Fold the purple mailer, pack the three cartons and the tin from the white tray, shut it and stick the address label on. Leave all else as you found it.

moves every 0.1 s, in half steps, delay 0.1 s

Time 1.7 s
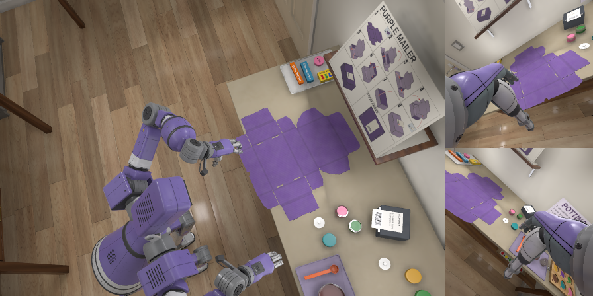C568 R483830269500600500588500547096t515488623i521606624m504606625r487607622e424808197 L452837371500600500412500453096t515512623i521394624m504394625r487393622e382817411

hold
B501501499
B503505497
B506511494
B509517491
B512522489
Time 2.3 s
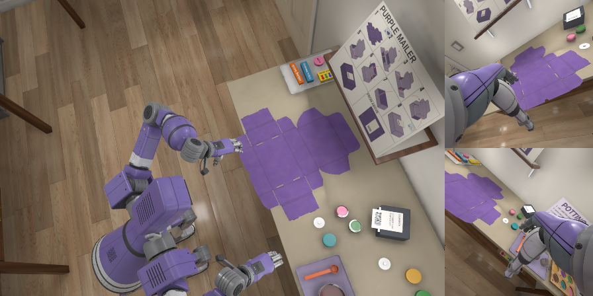C568 R483830271500600500589500546096t515488623i521606624m504606625r487607622e423808201 L453837373500600500411500454096t515512623i521394624m504394625r487393622e384817416

B515526486
B517528484
B518531483
B520534481
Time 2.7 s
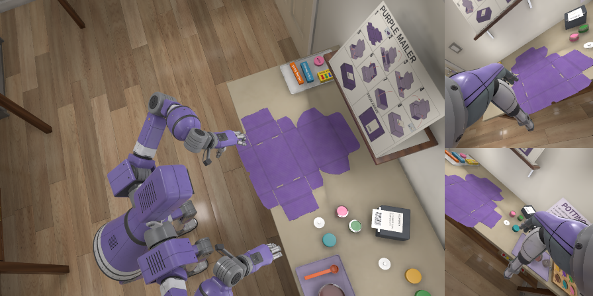C568 R482830278500600500591500542096t515488623i521606624m504606625r487607622e419808212 L457837382500600500409500458096t515512623i521394624m504394625r487393622e391817428

B521536480
B521536480
B520535481
B520534481
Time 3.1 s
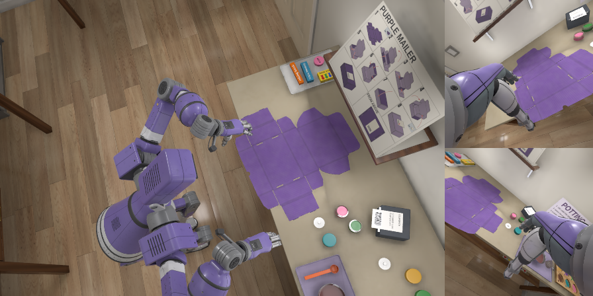C568 R482830289500600500593500536096t515488623i521606624m504606625r487607622e415808226 L463837393500600500407500464096t515512623i521394624m504394625r487393622e400817444

B518532482
B517530484
B515526486
B512521488
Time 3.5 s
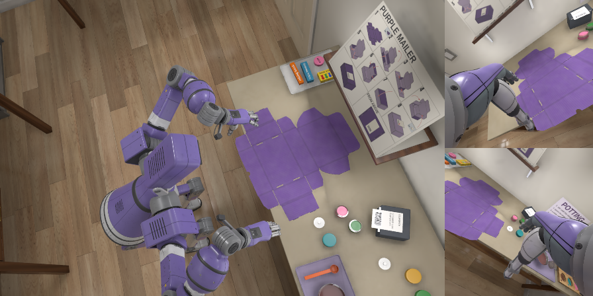C568 R482830298500600500595500532096t515488623i521606624m504606625r487607622e413808238 L469837403500600500405500469096t515512623i521394624m504394625r487393622e408817456

B510517491
B507512494
B504507496
hold
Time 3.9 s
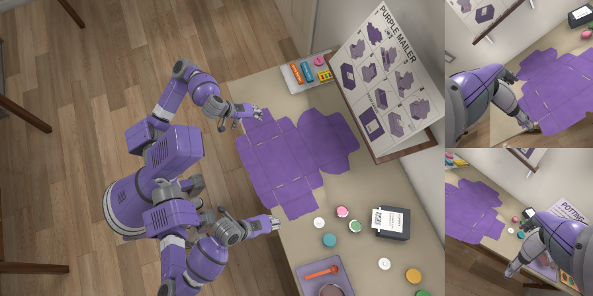C568 R483830303500600500596500529096t515488623i521606624m504606625r487607622e412808243 L472837408500600500404500471096t515512623i521394624m504394625r487393622e412817461

hold
hold
hold
hold
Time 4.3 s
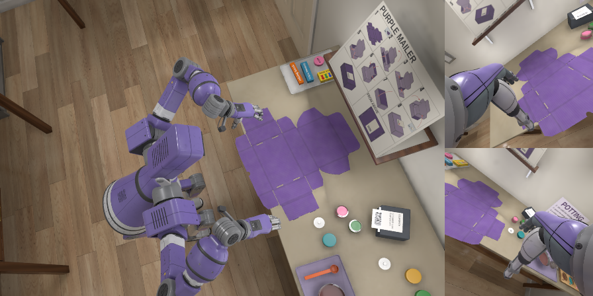C568 R483830302500600500596500529096t515488623i521606624m504606625r487607622e412808243 L472837408500600500404500471096t515512623i521394624m504394625r487393622e412817461

R500496500 L500496500
R498486500e500490498 L498484500e513508496
R498470500e501474496 L498468500e521506494
R498456500e498458498 L498458500e520496491
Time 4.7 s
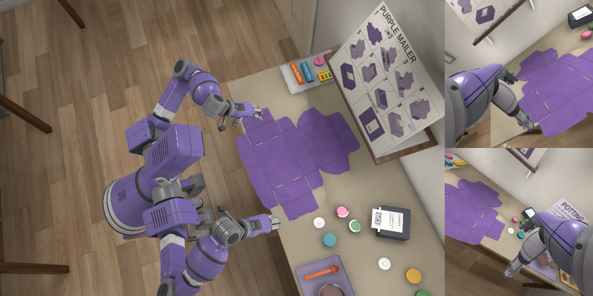C568 R483827302500600500596500529096t515488623i521606624m504606625r487607622e412805243 L472835408500600500404500471096t515512623i521394624m504394625r487393622e414817461

R498448500500500498500e496452501 L498450498500500498500e519486487
R500446500e495450503 L500448500e517482487
R500456500e498454502 L500456500e510478488
R500462500e498456502 L502462500e508476489
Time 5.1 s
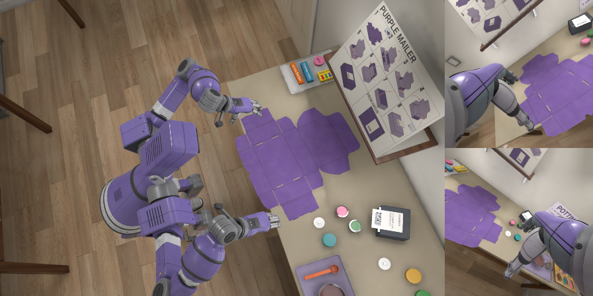C568 R482816302501600500596499529096t515488623i521606624m504606625r487607622e411794244 L472823408501600500404501471096t515512623i521394624m504394625r487393622e417813458

R502462500e498456502 L502460500e508476489
R502458500e500456502 L500458500e510476488
R500458500e500456502 L500460500e510478488
R502464500500500502500e500458500 L502466500500500502500e506476491
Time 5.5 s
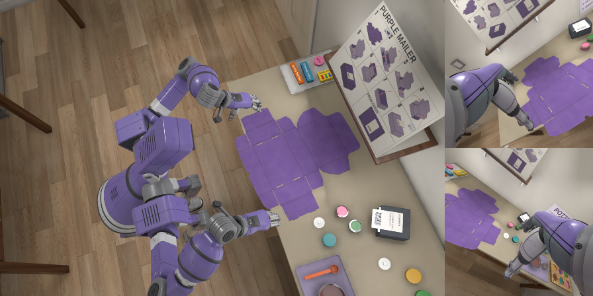C568 R483807302501600500596499529096t515488623i521606624m504606625r487607622e411784244 L472814408501600500404501471096t515512623i521394624m504394625r487393622e419808455

R502478500e502468498 L502480500e501480496
R502492500e502486498
Re502500500 L502500500
hold
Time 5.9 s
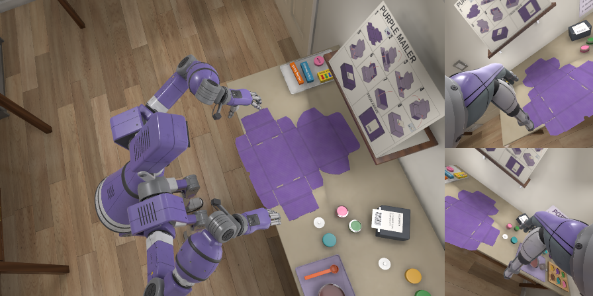C568 R483803302500600500596500529096t515488623i521606624m504606625r487607622e411781244 L472811408500600500404500471096t515512623i521394624m504394625r487393622e419806455

R500498500
hold
E502498
E514490
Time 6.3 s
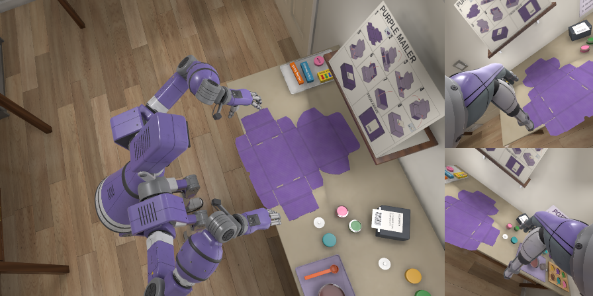C568 R483803302500600500596500529096t515488623i521606624m504606625r487607622e411781244 L472811408500600500404500471096t515512623i521394624m504394625r487393622e419806455

E529481
E535477
hold
hold
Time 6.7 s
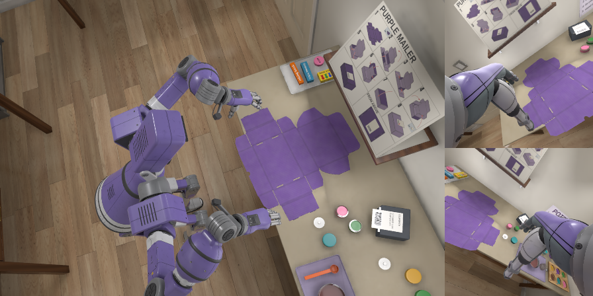C568 R483803302500600500596500529096t515488623i521606624m504606625r487607622e411781244 L472811408500600500404500471096t515512623i521394624m504394625r487393622e419806455

hold
hold
hold
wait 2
R522532516499496502500 L506538521499502502500e475506523
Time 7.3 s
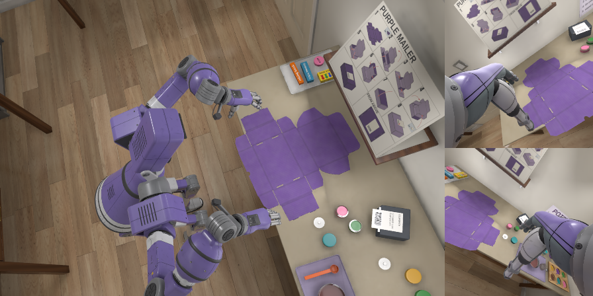C568 R483803302500600500596500529096t515488623i521606624m504606625r487607622e411781244 L472811408500600500404500471096t515512623i521394624m504394625r487393622e419806455

R542566531499492504500 L512578542498504506500e446512550
R551580538496490505500 L515594551497504508500e442512548
R551580538497490503500 L515594551498504506500e453528541
R549578535499492504500 L512592548498504506500e463544530
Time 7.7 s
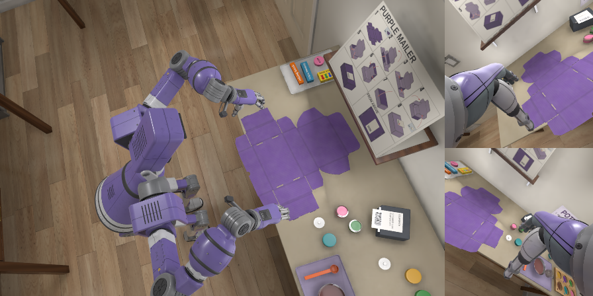C568 R493819309497600498593504535096t515488623i521606624m504606625r487607622e420779248 L475829417496600499404496474096t515512623i521394624m504394625r487393622e409810465

R551578536499492504500 L513594551498502506500
R553578536499490502500 L515592551498502506500
R551582538499490504500 L513596551498504506500
R551580536499490504500 L513592549498504506500
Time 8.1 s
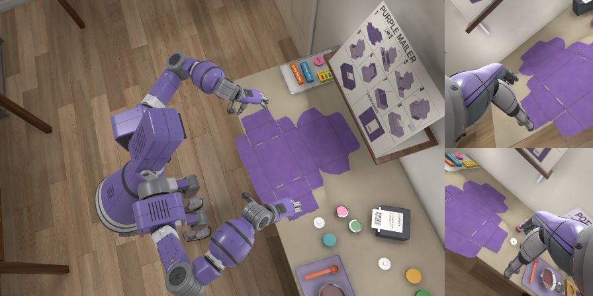C568 R504836317493600496591508541096t515488623i521606624m504606625r487607622e432778256 L478849428491600498403490476096t515512623i521394624m504394625r487393622e402821469

R553578536499490502500 L516592547498504506500
R553580536499490502500 L524592544
R551578538499490504500 L532590536499502502500
R551576538499492504500 L544588527
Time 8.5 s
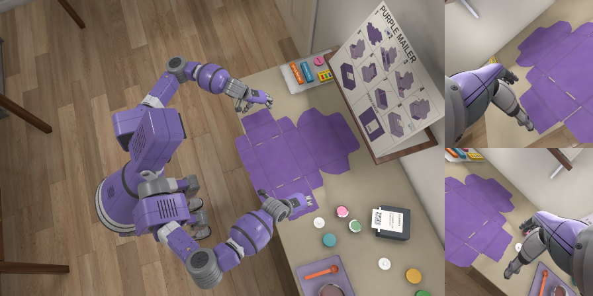C568 R515853324490599494587512548096t515488623i521606624m504606625r487607622e446782267 L483870437487599497403487479096t515512623i521394624m504394625r487393622e400830470

R551576536499492502500 L549580516
R551578536499492502500 L533548509500500500500
R551580536e551560549 L512516502
R549578535500498500500e547574543
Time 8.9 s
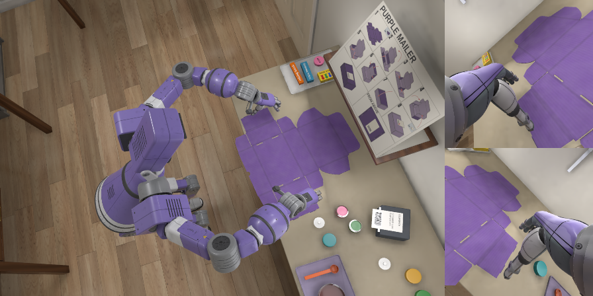C568 R526871332488599493584514552096t515488623i521606624m504606625r487607622e459792278 L490881440486599497403486479096t515512623i521394624m504394625r487393622e404834467

R545574530e539578536
R528544518e523552520
R511516506
hold
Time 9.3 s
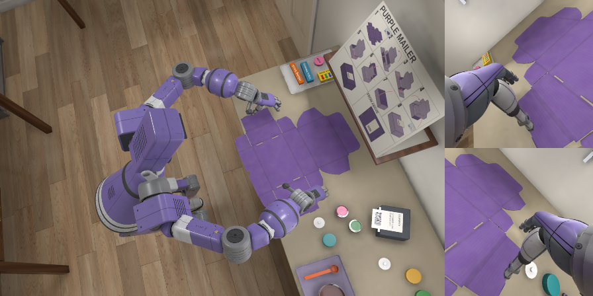C568 R533881336488599493584514553096t515488623i521606624m504606625r487607622e464803283 L490881440487599497403486479096t515512623i521394624m504394625r487393622e404835467

R500498500501500498500
R500492500
R500460500
R501424498
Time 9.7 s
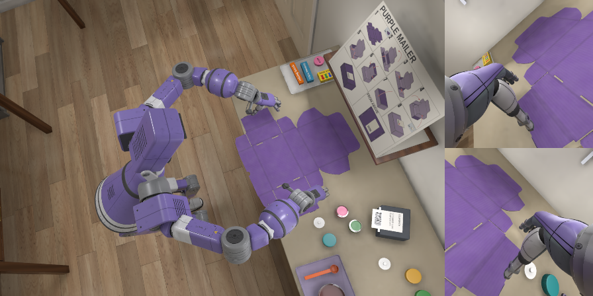C568 R533878336488599493584514553096t515488623i521606624m504606625r487607622e463802282 L490881440487599497403486479096t515512623i521394624m504394625r487393622e404835467

R500406500
R498414499
R500444500
hold
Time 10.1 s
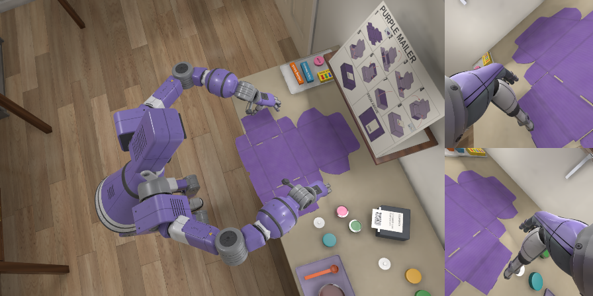C568 R533860336489599493584513553096t515488623i521606624m504606625r487607622e461795281 L490881440487599497403486479096t515512623i521394624m504394625r487393622e404835467

hold
hold
hold
R501498498499500497500
R503494492499498496500
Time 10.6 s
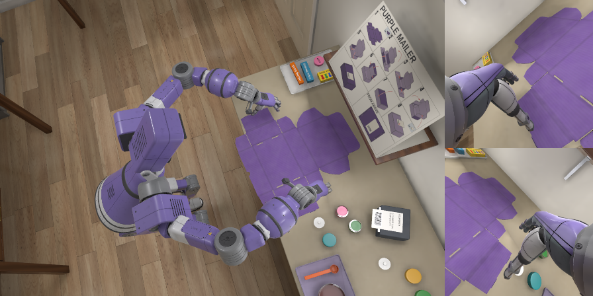C568 R533860336489599492584513553096t515488623i521606624m504606625r487607622e461795281 L490881440487599497403486479096t515512623i521394624m504394625r487393622e404835467

R508488484499498491500
R511482474497496489500e488484485
R514478465499496485500e482480477
R514470456498494480500e478480470
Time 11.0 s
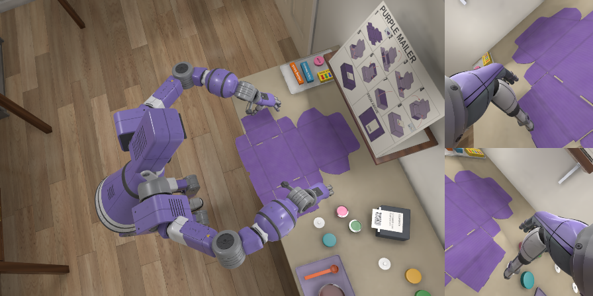C568 R535856330498600491583507555096t515488623i521606624m504606625r487607622e458792277 L490881440487599497403486479096t515512623i521394624m504394625r487393622e404834467

R514468450497492478500e474482464
R512464445495492475500e466480457
R509460440497490472500e463482452
R505460439497488470500e459484451
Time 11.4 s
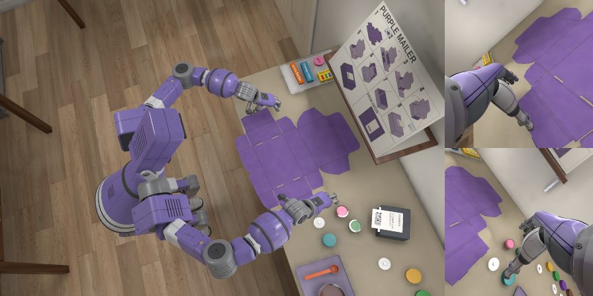C568 R538848318517598489579493560096t515488623i521606624m504606625r487607622e451788268 L490881440487599497403486479096t515512623i521394624m504394625r487393622e404834467

R501462439497486470500e454490447
R493464443498484468500e450494446
R486466447501482466500e445500442
R478470459502482467500e445512442
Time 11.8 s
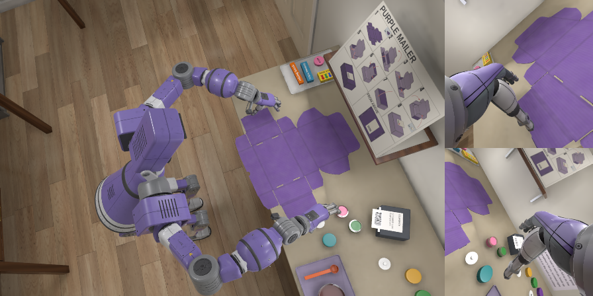C568 R538840306542590491568475569096t515488623i521606624m504606625r487607622e439786256 L490881440487599497403486479096t515512623i521394624m504394625r487393622e404835467

R470474469505480466500e443522441
R466478474509482467500e445532444
R471480472514490475500e450544448
R478486463520502485500e456564450
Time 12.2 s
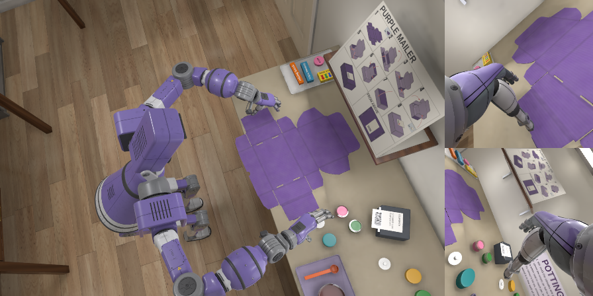C568 R532834300563577503551456574096t515488623i521606624m504606625r487607622e427794244 L490881440487599497403486479096t515512623i521394624m504394625r487393622e404835467

R486494460525510495500e466580457
R492504468528512503500e477592467
R497508484529508507500e492598480
R501514503528506509500e504602493 Le498502499
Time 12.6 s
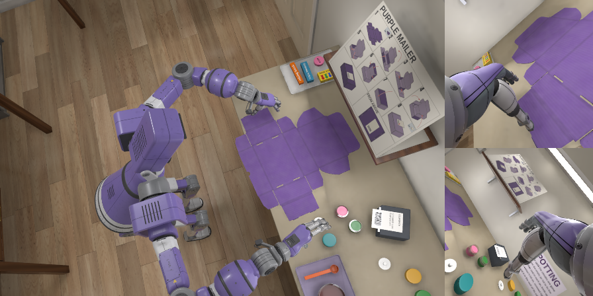C568 R529834294564575514555442560096t515488623i521606624m504606625r487607622e421813236 L490881440487599497403486479096t515512623i521394624m504394625r487393622e404835467

R508526515525506513500e517598506 Le498502499
R517544518520506521500e531590521
R525568519515506532500e541578530
R526580523508508539500e548562539 Le502492501
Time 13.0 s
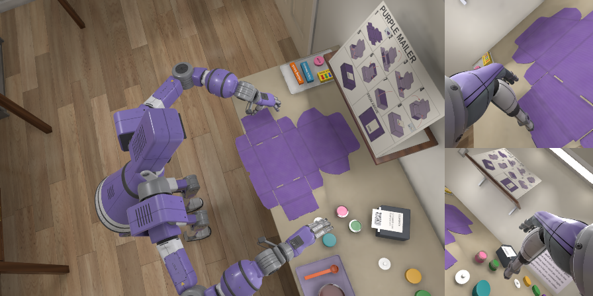C568 R532844298553582524567443548096t515488623i521606624m504606625r487607622e427833240 L490881440487599497403486479096t515512623i521394624m504394625r487393622e404835467

R524582537503506543500e556552548
R517572550498502539500e560538554
R513562563494498538500e563526559
R507546568491496535500e562516562
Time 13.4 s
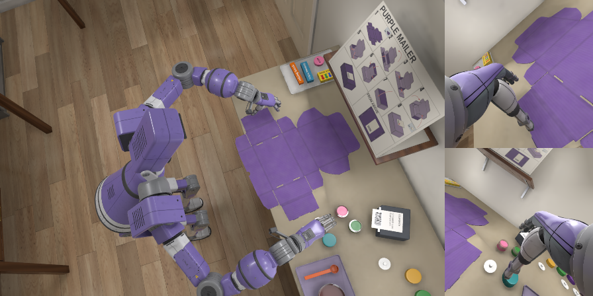C568 R536861309525594524582466547096t515488623i521606624m504606625r487607622e441842251 L490881440487599497403486479096t515512623i521394624m504394625r487393622e404834467

R502532570487496532500e561504564
R500522570485496527500e555494562
R498510565484496522500e550486559
R494500557483496520500e543482554
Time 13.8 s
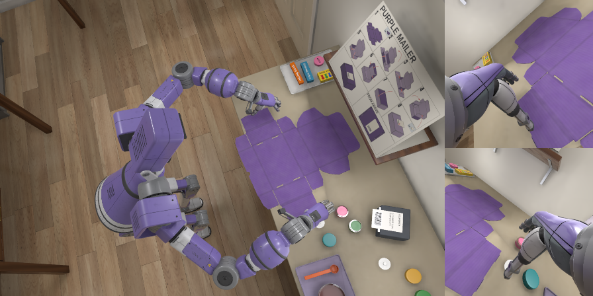C568 R535866323504599514585490551096t515488623i521606624m504606625r487607622e453841265 L490881440487599497403486479096t515512623i521394624m504394625r487393622e404834467

R494494549482496517500e539478553
R494488542481498513500e534474549
R494486536482498509500e528474543
R493486527485498508500e520478534
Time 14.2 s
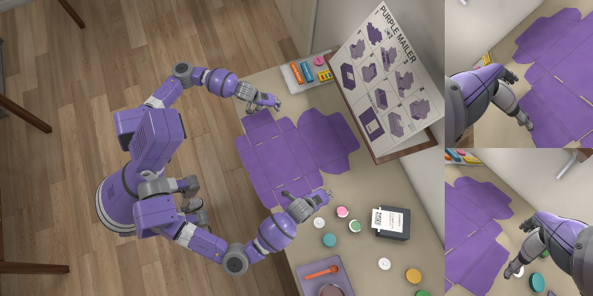C568 R534864332492600501584506554096t515488623i521606624m504606625r487607622e461836275 L490881440487599497403486479096t515512623i521394624m504394625r487393622e404834467

R495488522487500506500e516482528
R497488516490500505500e511484523
R497492509
R498496506497500501500
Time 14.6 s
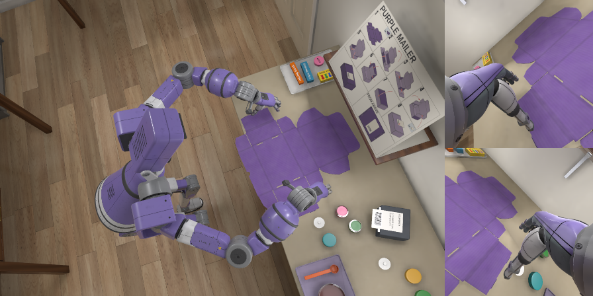C568 R533862336488599493584513553096t515488623i521606624m504606625r487607622e464833280 L490881440487599497403486479096t515512623i521394624m504394625r487393622e404834467

hold
hold
R500506500
R500536500
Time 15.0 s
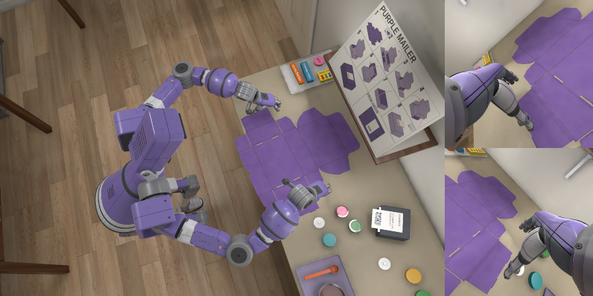C568 R533862336488599493584514553096t515488623i521606624m504606625r487607622e464833281 L490881440487599497403486479096t515512623i521394624m504394625r487393622e404834467

R500570500
R501588498
R501582498
R500548500
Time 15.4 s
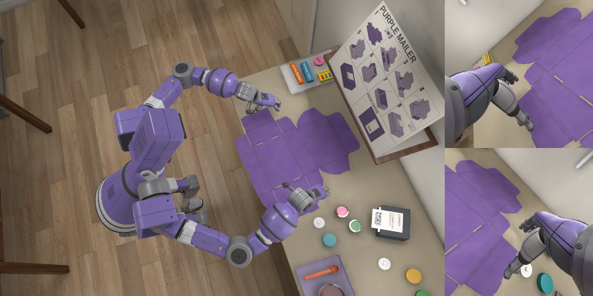C568 R533879336488599493584514553096t515488623i521606624m504606625r487607622e462840280 L490881440487599497403486479096t515512623i521394624m504394625r487393622e404834467

hold
R500500500
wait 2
R500500500
R500514500 L500514500
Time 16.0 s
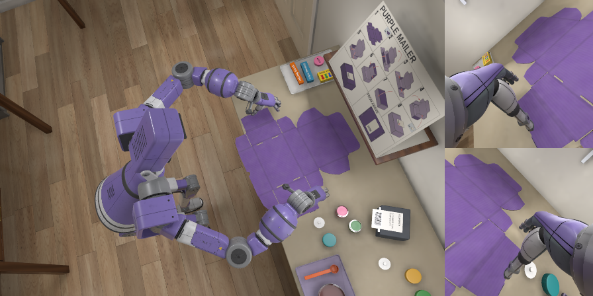C568 R533881336488599493584514553096t515488623i521606624m504606625r487607622e461841280 L490881440487599497403486479096t515512623i521394624m504394625r487393622e404834467

R498540499 L496540499
R496554501498498499500 L495554496
R493550502e493514496 L496550494502498501500
R488540504 L495540490
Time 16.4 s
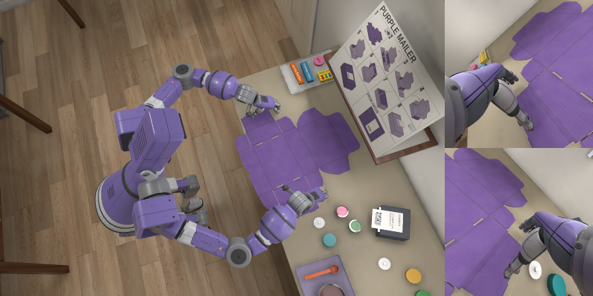C568 R532889336488599492583514553096t515488623i521606624m504606625r487607622e460845279 L489889439486599497403486479096t515512623i521394624m504394625r487393622e403838466

R484528505 L494528487500500500500
R481516506 L493516483
R481506506 L492506480
R475504506500502500500 L486504485
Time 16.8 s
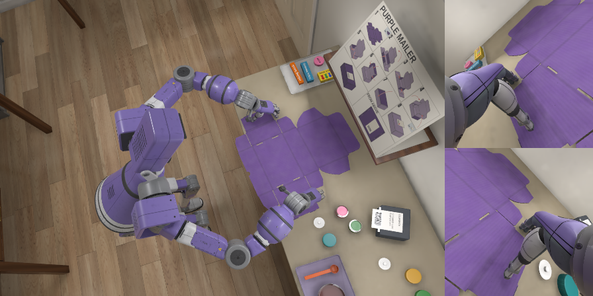C568 R529894337489599492584514553096t515488623i521606624m504607625r487607622e459847278 L488894436487599497403487478096t515512623i521394624m504393625r487393622e403840466

R463504503499504502500 L480504496499504502500
R454504498499504502500 L473504504499506502500
R453504497499504502500m501498501 L471504505499506502500m500503501
R453502497499506502500 L473504506499506502500
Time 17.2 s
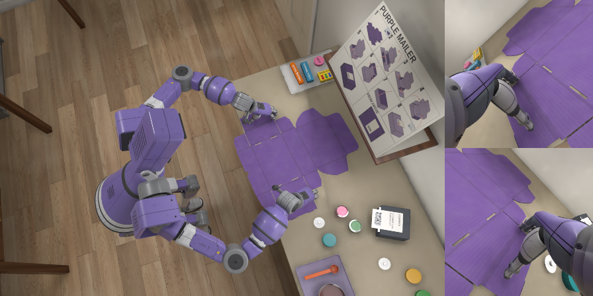C568 R521894338490599493585513551096t515488623i521606624m504608625r487607622e455848272 L484894435487599498403487481096t515512623i521394624m504392625r487393622e399840468

R454502498499506502500 L473504506499506502500
R456504498499506504500m500497500 L473504506499504504500m500503501
R456504498 L473504506499504504500m500504501
R458504499499504502500 L475504506499504502500
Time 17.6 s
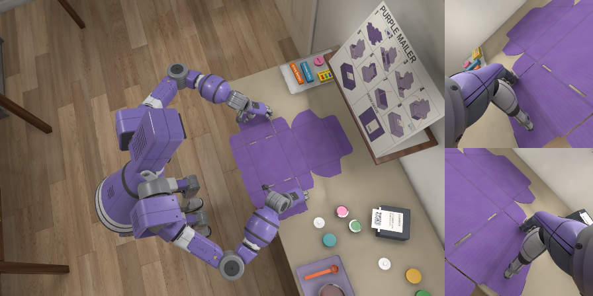C568 R511894338489599493587513547096t515488623i521606624m504607625r487607622e452848267 L478894437487599498402487485096t515512623i521394624m504392625r487393622e394840471

R463504498499504502500i500499500m500497501 L475504506499504502500i500501500
R473502499499504502500 L482504504499504504500m500504501
hold
hold
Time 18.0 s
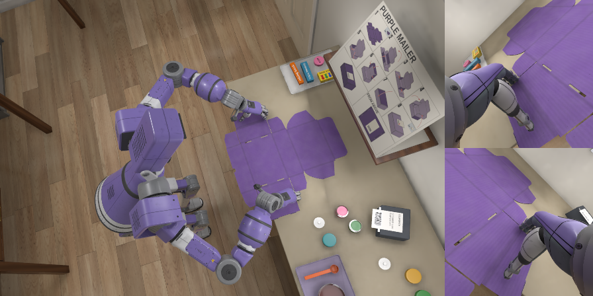C568 R504894338489599494589512545096t515488623i521605624m504606625r487607622e450849265 L474894438487599499402487488096t515512623i521394624m504393625r487393622e390839472

hold
R510470495502502507500i501500500 L507480498502506501500e508486501
R520442492507506511500 L511460491503514499500e512478502
R512454496520518521500m500501500e509478499 L501464466507532492500m500499500
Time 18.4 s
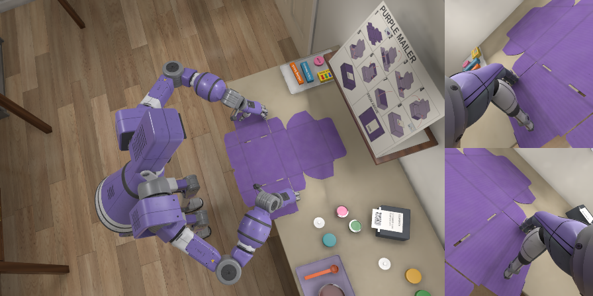C568 R506890337486599496589514544096t515488623i521605624m504604626r487607622e451846265 L475891437488599500401488491096t515512623i521395624m504396626r487393622e392837473

R495486503532532536500i500501500 L480484439513548487500m500498499
R489498507539538542500 L470492425513556485500m500498499
R489504509538538544500i499500500 L468496424513558485500
R494500513539538542500 L469496427512558483500m500499500
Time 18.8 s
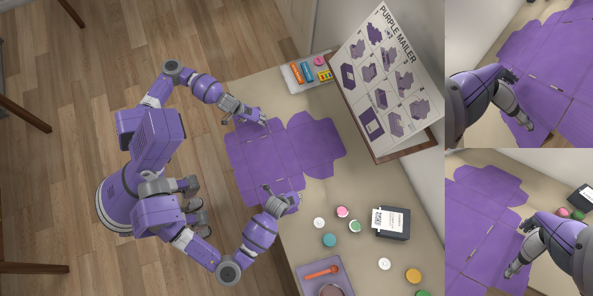C568 R504886339464590525592529528096t515488623i522606624m504605626r487607622e450847263 L471887425499599511404496526096t515512623i521395624m504394625r487393622e389837473

R499494515539538542500m500501500 L467496428511558485500
R506486513539538542500 L466496425513558485500
R513482511539536542500 L469498429513556485500
R521478507539536542500 L467498426512558483500e509496497
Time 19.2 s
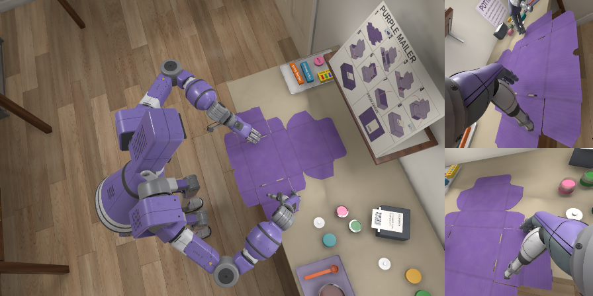C568 R504883343452563561585551514096t515488623i521606624m504606626r487607622e448851263 L464886409518597517424503565096t515512623i521395624m504394625r487393622e389838473

R528474505539538542500 L469500429511556485500e514496496
R534470501539538542500 L469508433511552487500
R541468497537536542500 L472522438509542490500
R549466491537538542500 L478538451504524493500
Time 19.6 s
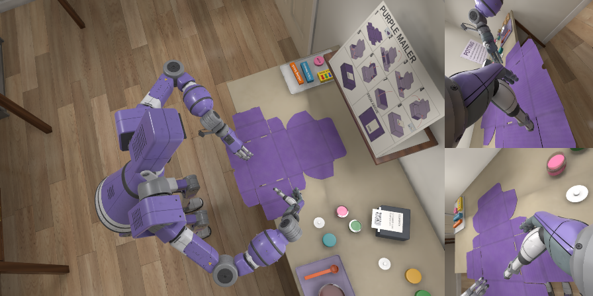C568 R511875345459525588568572511096t515488623i521606624m504606626r487607622e447854265 L458887394536592515456503590096t515512623i521395624m504394625r487393622e393839471

R556468485539538542500 L487546468501508498500
R562468478539536542500 L493530483
R568470474537536542500
R573476469537538540500
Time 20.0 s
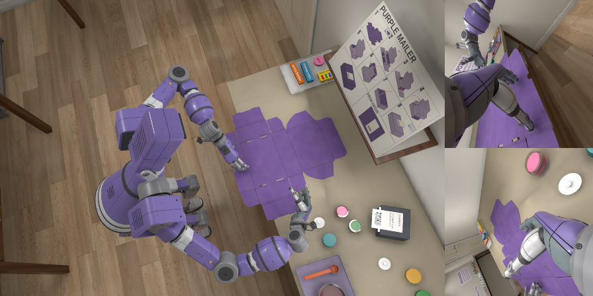C568 R525866341484487598546586519096t515488623i521606624m504606626r487607622e448856269 L455894388538591513463502593096t515512623i521395624m504394625r487393622e394844469

R573488471536536539500
R560514490526526530500
R542538512515516518500
R527552528506508506500
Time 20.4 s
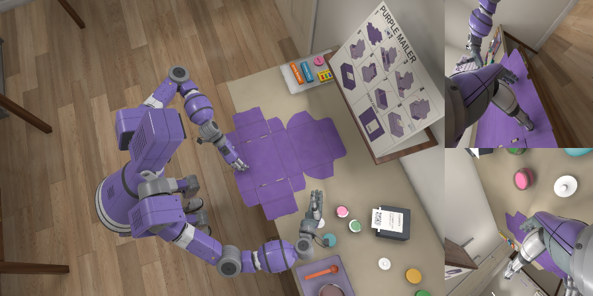C568 R540866336511464593530590531096t515488623i521606624m504606626r487607622e452859276 L455894388538592513463502593096t515512623i521395624m504394625r487393622e394844469

R515552532
R505534523
hold
R500500500
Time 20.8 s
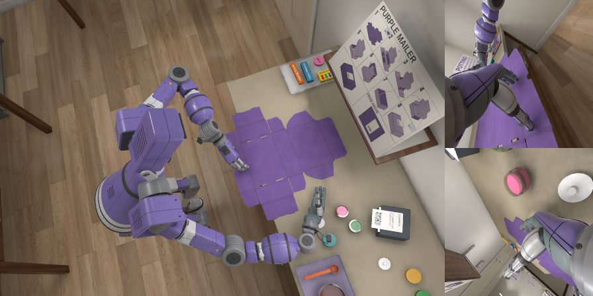C568 R543874342514462592530590532096t515488623i521606624m504606626r487607622e454861283 L455894388538592513463502593096t515512623i521395624m504394625r487393622e394844469

hold
L500502500
L502510501
L502520501
L500522500
